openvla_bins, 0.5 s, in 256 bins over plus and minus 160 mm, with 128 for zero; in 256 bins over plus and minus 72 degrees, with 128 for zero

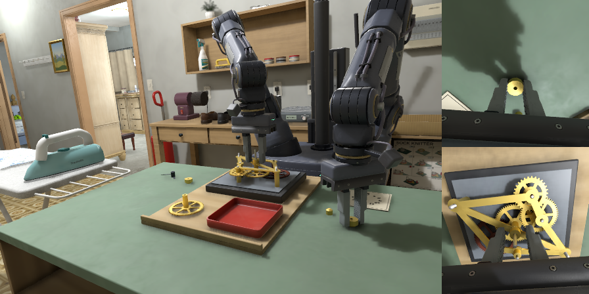R 95 30 837, 8 97 22, -84 -5 54, 30. L 262 142 612, 8 97 22, -97 12 -21, 22. Base. Camera 311, -8 -97 -22

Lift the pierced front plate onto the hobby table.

128 128 128 128 128 128 0 128 128 128 128 128 128 88 128 128 128
